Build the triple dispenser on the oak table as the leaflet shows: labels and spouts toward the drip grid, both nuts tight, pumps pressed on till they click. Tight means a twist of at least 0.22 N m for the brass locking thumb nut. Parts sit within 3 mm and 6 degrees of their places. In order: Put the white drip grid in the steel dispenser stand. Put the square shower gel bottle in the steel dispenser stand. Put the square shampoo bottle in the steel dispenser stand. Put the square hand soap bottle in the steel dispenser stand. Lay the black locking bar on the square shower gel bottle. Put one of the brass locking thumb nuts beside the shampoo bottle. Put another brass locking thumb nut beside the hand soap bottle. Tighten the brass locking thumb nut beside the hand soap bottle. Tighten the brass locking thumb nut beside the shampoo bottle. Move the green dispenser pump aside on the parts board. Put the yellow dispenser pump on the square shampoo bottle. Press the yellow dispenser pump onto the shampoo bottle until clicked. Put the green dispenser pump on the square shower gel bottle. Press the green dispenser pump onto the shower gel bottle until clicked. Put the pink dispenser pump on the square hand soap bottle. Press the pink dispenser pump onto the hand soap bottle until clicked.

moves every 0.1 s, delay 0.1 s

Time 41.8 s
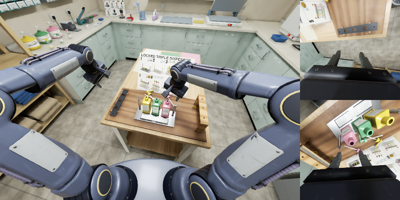C550 R534618357503596526423485563055e569535278 L430607375498592538450532420060e419538276

R521504513502518506500 L505518500500518505500
R521504513502518506500 L505518500500518505500
R521504513503518506500 L506518500500518505500
R521504513503518506500 L506518500500518505500
R522504513503518506500 L505517500500517505500
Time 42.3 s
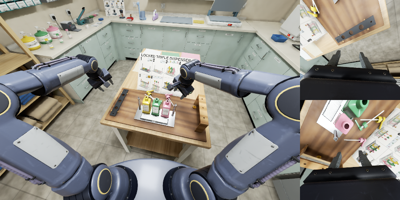C550 R545620365502595530451475583055e570536279 L433617376501593538423525441060e418540280

R521504513503518506500 L505518500500517506500
R521504514502518506500 L505518500501518506500
R522505514502518506500 L505518500501518505500
R522508513503518506500 L505519500500517505500
R521514512503518506500 L505520500500517505500
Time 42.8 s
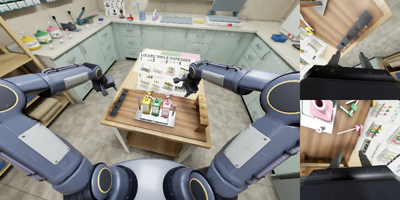C550 R556623373502594533485467593055e571537283 L436627376504593538406516471060e416542284

R517519510502518505500 L506520500500518505500
R511520506502515504500 L505521500500518506500
R504517503502510503500 L505521501500518506500
R501510500501506502500 L505522500500518505500e492512515
L506523501500517505500e492513515
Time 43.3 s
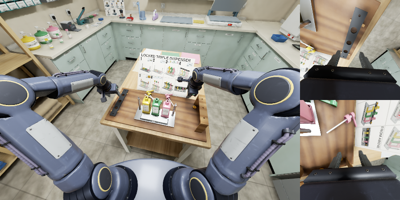C550 R564633378504593536515464592055e571540288 L438639377507593535400506503060e414546290

L504521502500512504500
L504519503500508502500
L502511502
L500503500
hold
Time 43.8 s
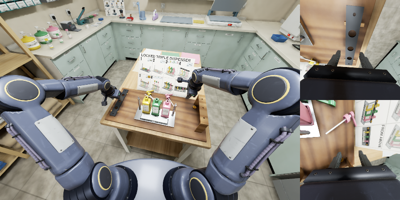C550 R564634378504593536517464592055e570540289 L440649378509594533403501523060e412552297

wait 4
L499499500
hold
hold
hold
L501508502500500501500
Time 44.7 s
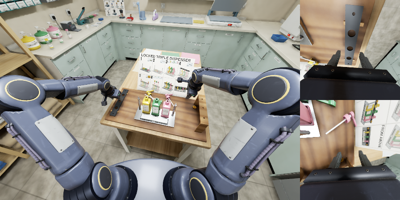C550 R564633378504593536517464592055e570540289 L440649379509594534403501523060e411552297

L501517505
L502523507500500501500
L502522507
L502518506
L501513504
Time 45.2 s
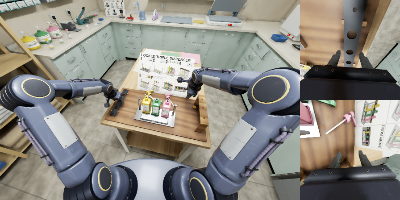C550 R564633378504593536517464592055e570540289 L441658382507594533403500523060e413556303

L501507502
hold
hold
L500499498500500500460
L500499498500500500460
